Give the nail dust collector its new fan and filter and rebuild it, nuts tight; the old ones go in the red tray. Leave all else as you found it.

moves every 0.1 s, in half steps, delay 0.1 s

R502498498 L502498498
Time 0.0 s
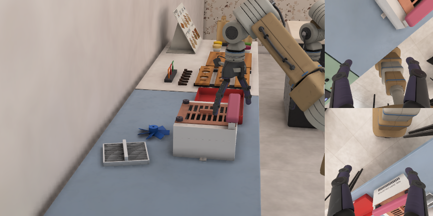C520 R626643657500600500423500437126t500426646i500574647e678560664 L559635623500600500577500563126t500575646i500426647e563555566

R502492498e496508506 L502492498
R502478498e493510514 L502478496e502484504
R500460498e491502516 L500460496e504468502
R502450496e492484508 L500450496e506460504
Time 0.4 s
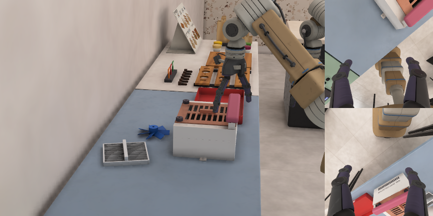C520 R626638657500600500423500437126t500426646i500574647e678560666 L559630623500600500577500563126t500575646i500426647e564550566

R502448496e494466500 L502448498e508458504
R502450498e496458496 L502450498e508460506
R500460498e496462498 L502460496e504464506
R500476496e494472500 L502476496e498474506
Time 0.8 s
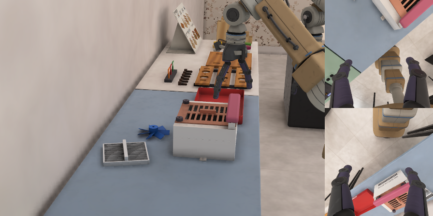C520 R626628657500600500423500437126t500426646i500574647e678552666 L559620623500600500577500563126t500575646i500426647e565541566

L500490498
R502498498
hold
hold
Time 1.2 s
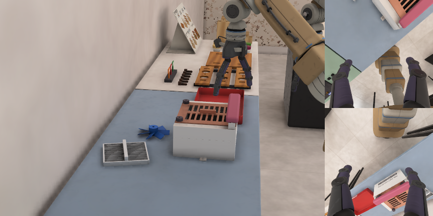C520 R626627657500600500423500437126t500426646i500574647e677550666 L559619623500600500577500563126t500575646i500426647e564539566

hold
B501499501
B504496505
B508491510
B513486516
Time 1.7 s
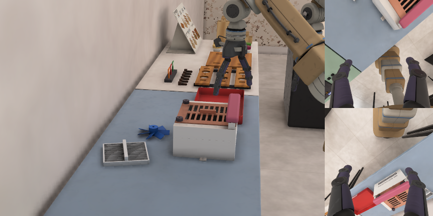C520 R625627658500600500423500436126t500426646i500574647e676550669 L558619623500600500577500564126t500575646i500426647e565539568

B518481521
B522477526
B527473531
B530469535
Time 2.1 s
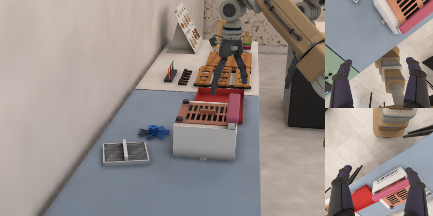C520 R620627668500600500428500431126t500426646i500574647e669550683 L555619629500600500572500569126t500575646i500426647e566539574

B534465540
B537463543
B540460545
B541458547
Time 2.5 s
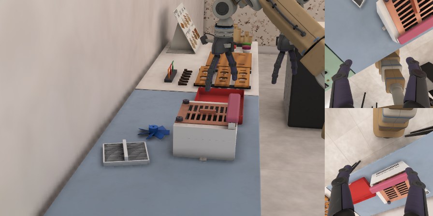C520 R608627684500600500437500422126t500426646i500574647e654550707 L549619637500600500563500578126t500575646i500426647e566539585

B543457550
B545456552
B545456552
B544456551
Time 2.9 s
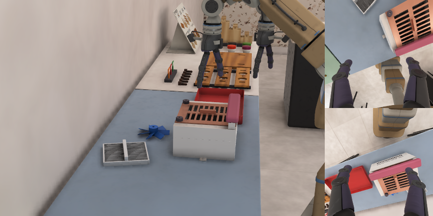C520 R592627702500600500450500414126t500426646i500574647e634550732 L540619647500600500550500586126t500575646i500426647e565539597

B545455551
B542457549
B542458549
B538462544
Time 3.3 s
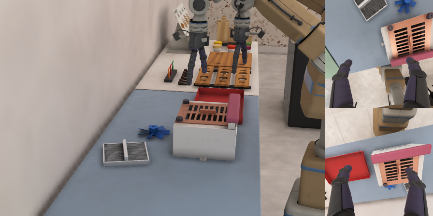C520 R572627717500600500464500407126t500426646i500574647e609550753 L530619655500600500536500593126t500575646i500426647e562539610

B536464541
B533467538
B529471534
B525474530
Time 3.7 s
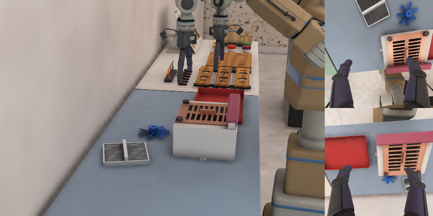C520 R555627727500600500476500403126t500426646i500574647e588550766 L521619660500600500524500597126t500575646i500426647e559539618

B520479524
B516483518
B511488513
B506493508
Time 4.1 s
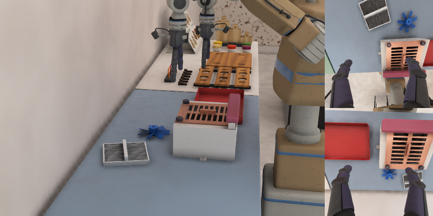C520 R545627732500600500482500402126t500426646i500574647e578550772 L516619662500600500518500598126t500575646i500426647e557539623

hold
hold
hold
Le492512508
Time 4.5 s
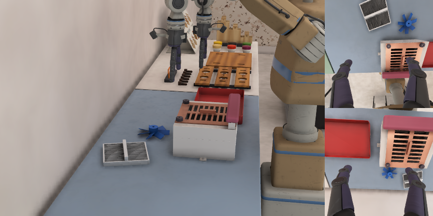C520 R544627732500600500483500401126t500426646i500574647e577550773 L515619662500600500517500599126t500575646i500426647e557539623

Le486522503
Le482526503
R504498500 L506500498t500493500i500507500e484524503
R508502508 L514504503500502500500t500488500i500512500
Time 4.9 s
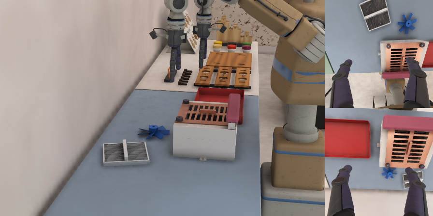C520 R544627732500600500483500401126t500426646i500574647e577550773 L515619662500600500517500599126t500574646i500426647e553543622

R511510519e507500516 L526512509500508500500t500488500i500512500
R516522537e517494529 L545522522500526500500t500491500i500511500e502496498
R521532553e524494539 L563534531500544500500t500493500i500511500e504494500
R525542567e528498547 L576544536500562500500t500495500i500511500
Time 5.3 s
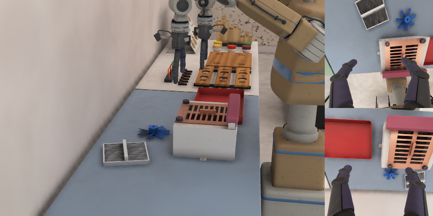C520 R546631738500600500483500401126t500426646i500574647e580549780 L522623666500600500531500595103t500560646i500441647e554543621

R528546573e527512555 L580548540500572500500t500495500i500511500
R528548575e527524559 L582548540500576500500t500494500i500511500
R528548575 L582548542502576498500t500493500i500511500e493522530
R527542565 L582548540502576498500t500492500i500511500
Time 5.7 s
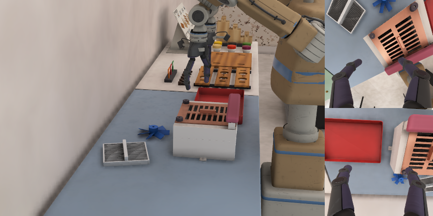C520 R551642754500600500483500401126t500426646i500574647e587553793 L539634675499600499575501566083t500553646i500454647e553545626

R523534555 L582548538502576500500t500492500i500510500
R516524539 L582550538500576500500t500492500i500505500
R511512521 L580546538500574498500t500492500i500504500
R506504508 L576540536500564498500t500492500
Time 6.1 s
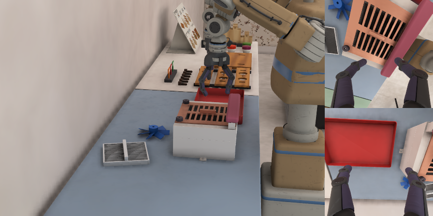C520 R555649765500600500483500401126t500426646i500574647e591557800 L556646684500600499599500514064t500544646i500463647e555549638

L565528529502548500500t500500499i500503500
L549516522502528500500t500489498i500520496
L529504511t500499500i500502500e503514518
L514498503t500487498i500514496
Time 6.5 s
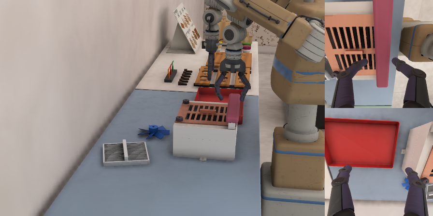C520 R556650766500600500483500401126t500426646i500574647e591557800 L569651691500600500599500484046t500536645i500473646e557552646

Lt500501501i500490501
L502498498500500500500
Lt500505501
hold
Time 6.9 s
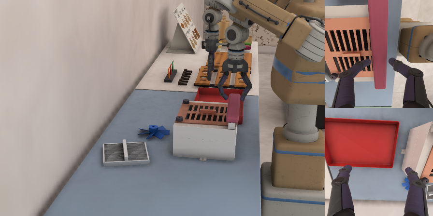C520 R555650766500600500483500401126t500426646i500574647e591557800 L570651691500600500599500484049t500534646i500468646e557552646

hold
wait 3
R502496496
R502494496 L502496496
R502494496 L502494496
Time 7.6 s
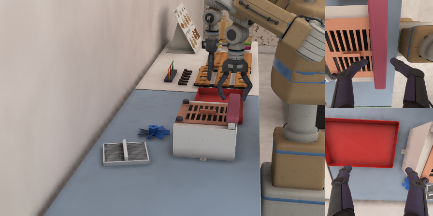C520 R556649766500600500483500401126t500426646i500574647e591557800 L570651691500600500599500484054t500536646i500465646e557552646

hold
hold
L502500498
L502508496
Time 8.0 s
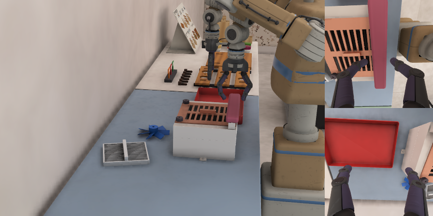C520 R556649766500600500483500401126t500426646i500574647e591557799 L570651691500600500599500484054t500536646i500465646e557552646

L502518494
L502528496
L502536498e488536507
L502530498e486538503
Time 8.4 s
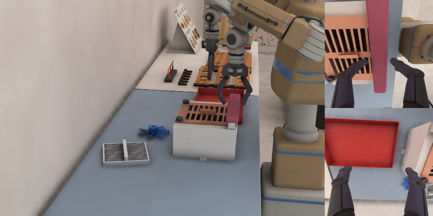C520 R556649766500600500483500401126t500426646i500574647e591557799 L570657691500600500599500484054t500536646i500465646e556557647

L502518496t500494500i500506500e490530502
L502510498t500488500i500512500
Lt500488500
L502500498t500498499i500504499
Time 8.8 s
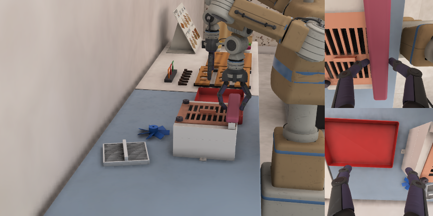C520 R556649766500600500483500401126t500426646i500574647e591557800 L570660691500600500599500484040t500529647i500472647e554561648

Lt500495498i500508498
Lt500491497i500514496
Lt500490497i500514496
Lt500488497i500515496
Lt500488497i500515496
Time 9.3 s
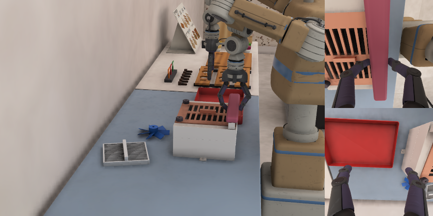C520 R556649766500600500483500401126t500426646i500574647e591557799 L570661691500600500599500484035t500526645i500475646e554561648

hold
Li500515496
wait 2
L502486496
R502498496t500505500i500494500 L502472496t500490498i500515496
R497498488500502500500t500512500i500488500 L500454498
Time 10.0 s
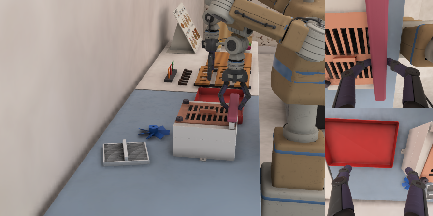C520 R555649766500600500483500401126t500426646i500574647e591557799 L570659691500600500599500484031t500524645i500477646e555560647

R489500477500508500500 L500440494
R478504461500526500500t500510499i500490499 L493432478500488500500
R467508444500546500500t500507500i500489500 L486432463500472500500
R457510428500564502500t500506500i500489500 L482454457500442500500
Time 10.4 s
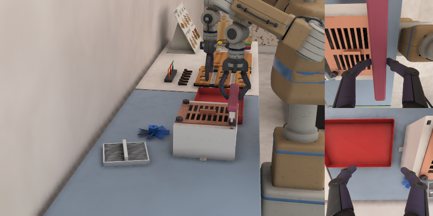C520 R552650760501600500470500405104t500439646i500560647e584559793 L569646688500600500600500490030t500524646i500478646e555551639

R454510422502576502500t500505500i500488500 L482476459500412500500
R450512417500582500500t500506500i500489500e446520421 L486488463500398500500
R450512417500582502500t500507500i500488500 L488494465500396500500
R452512420500582502500t500508500i500488500 L488496465500396500500e488506467
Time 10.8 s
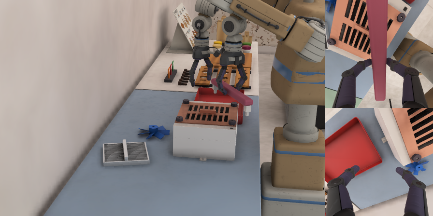C520 R541653743501600500423501436083t500446646i500546647e573563777 L565642680500600500585500552029t500524646i500478646e551552631

R452512420500580502500t500508500i500488500 L488498465498396500500e494492468
R456510426500570502500t500508500i500488500 L488498465500398500500e496494468
R463506438500554502500t500508500i500488500 L488496465500398500500e490504463
R476502457500532502500t500508500i500494500 L488498465500398500500e488510463
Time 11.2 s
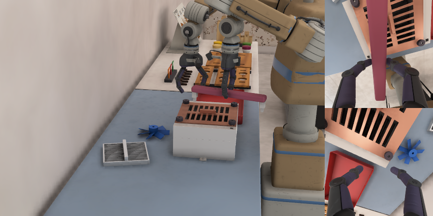C520 R531656726501600500401501486060t500456646i500533647e567569759 L561642672500600500524500597029t500524646i500478646e549551623

R485500473t500511500i500495500 L488498467498398500500e494498466
R494500490500502502500t500512500i500496500 L487496469498398500500e500490468
Rt500512500 L487496469500398500500e498496464
Rt500505499i500490498 L488498467500398500500e496506464
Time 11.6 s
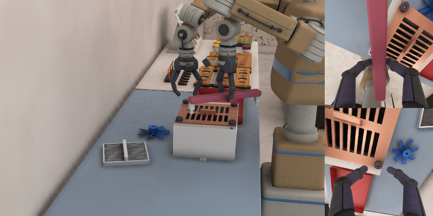C520 R527657721501600501400501497041t500469646i500526647e566570754 L558642665500600500449500586029t500524646i500478646e549550615

Rt500517494i500472489 L488498467498398500500e494510466
Rt500502500i500501500 L488496467498398500500e496506466
L488496467500398502500e506488468
L488496467500400502500e506490468
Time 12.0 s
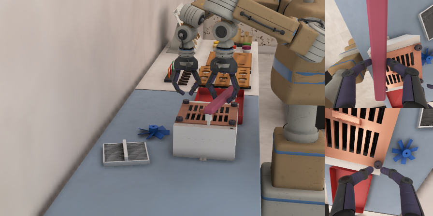C520 R527657721500600500400500496016t500480644i500512643e566570754 L555642658500600500403500525029t500524646i500478646e549550608

L488496467500398500500e502504466
L487498469500398500500e500510466
Ri500501500 L486498467500396500500e500510466
R504496500 L486500467500398500500e500510466
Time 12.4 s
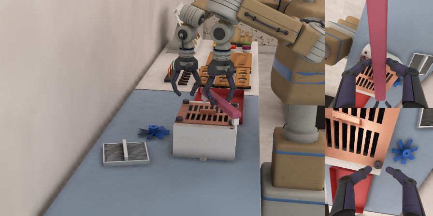C520 R527657721500600500400500496033t500475646i500524647e566570754 L551642650500600500413500451029t500524646i500478646e549551600

L488504467500398500500e498520466
L486512461500404500500e496532460
L482526455500416500500e498534458
L482554459500448500500
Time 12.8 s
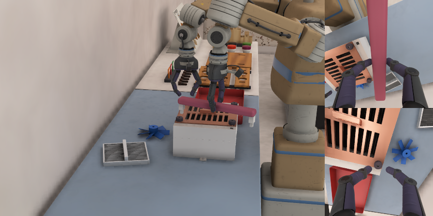C520 R527657721500600500400500496033t500475646i500525647e566570754 L547644642500600500469500405029t500524646i500478646e549557591

L487576471
L497578486
L502574496
L504568502
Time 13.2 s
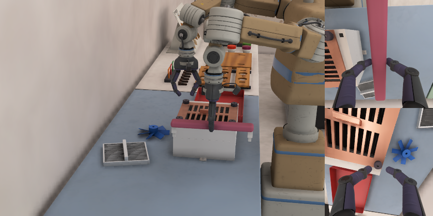C520 R527657721500600501400500496033t500475646i500525647e566570754 L545661636500600500484500401029t500524646i500478646e546569589

L504570502
L502568502500500502500
Re498504494 L502568502e493546514
L502556502
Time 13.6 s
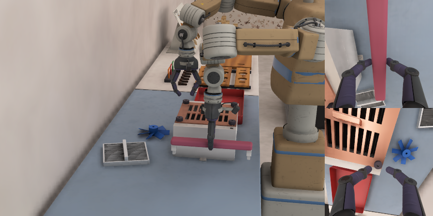C520 R527657721500600501400500496033t500475646i500525647e566570754 L545677637500600500483500401029t500524646i500478646e544580592

L502540500
L504526500
L504516500t500492498i500510497
L502506502t500497499i500503499
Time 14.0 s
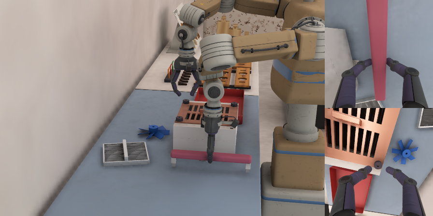C520 R527657721500600500400500496033t500475646i500525647e566570754 L545686636500600500483500401029t500524646i500478646e544586593

Lt500501500i500499500
Lt500503500i500497500
Lt500505500i500496500
Lt500515500i500485500
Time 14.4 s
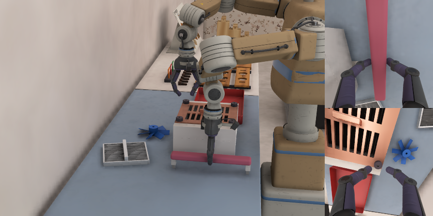C520 R527657721500600500400500496033t500475646i500525647e566570754 L545686637499600500483500401034t500526646i500475646e544586593

Li500485500
Lt500509500i500490500
hold
hold
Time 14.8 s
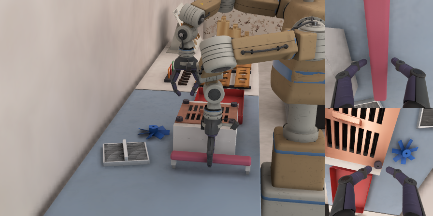C520 R527657721500600500400500496033t500475646i500525647e566570754 L545686637499600500483500401060t500539646i500462646e544586593

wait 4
R504498506 L504496504
hold
hold
hold
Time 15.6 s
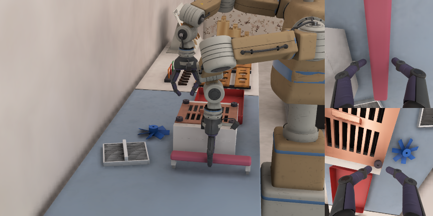C520 R527657722500600500400500496033t500475646i500525647e566570755 L545686637499600500483500401060t500539646i500462646e544586593

L502492502
L502488502
L502478500
L502466500t500494500i500506500
L504440502500506500500t500488500i500512500
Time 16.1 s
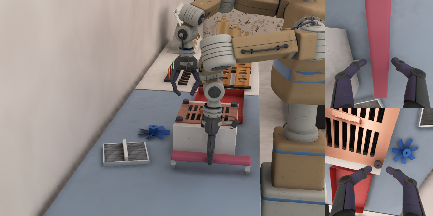C520 R527657722500600500400500496033t500475646i500525647e566570755 L545683637499600500483500401060t500539646i500462646e544583592

L506422506500518500500t500488500
L506430506498552500500t500498500i500502500e504444506
L508450508498586500500t500495499i500508499e503454512
R504498502 L508462508498602500500t500499500i500501500e502466506
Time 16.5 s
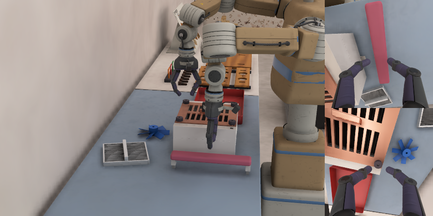C520 R527657722500600500400500496033t500475646i500525647e566571755 L546669638499600500457500410041t500529646i500471646e545572592

L508466510500604500500t500493499i500508499e503472512
L511470513498606500500t500498501i500501501
L513474515498604500500t500497499i500505499
R504496502 L513474519500606500500t500501501i500499501
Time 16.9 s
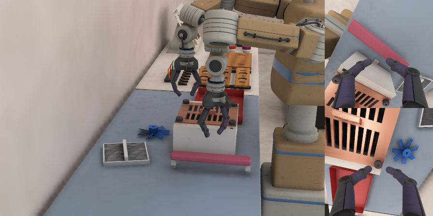C520 R527657722500600500400500496033t500475646i500525647e566570755 L547663640499600500405499468031t500524646i500476646e545566595

L515478521500604500500t500501500
L519482523498604500500e499478526
L519484523498604500500e500476532
L519484525500606500500
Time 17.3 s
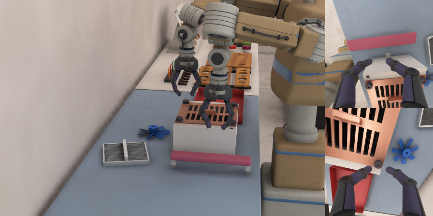C520 R527657722500600500400500496033t500475646i500525647e566570755 L550659645499600500410499544033t500525646i500476647e545561600

L519488525500606500500
L519490525500606500500
L519492525500602500500
L521494527500604500500e500490532
